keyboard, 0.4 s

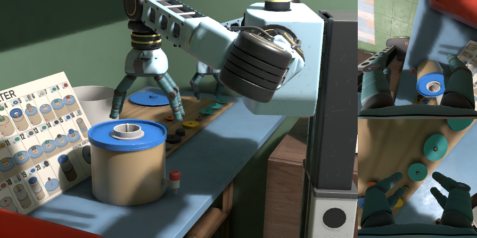R 109 555 1980, 0 100 0, 98 0 18, 57, tips 18 -37 131, 19 37 131, -19 37 131, -19 -36 131. L -62 343 1092, 0 100 0, -99 0 13, 112, tips 18 66 131, 19 -66 131, -19 -66 131, -19 66 131. Base. Camera 640, 0 31 95, 100 -1 0

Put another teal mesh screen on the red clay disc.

R> d1 f22 s1
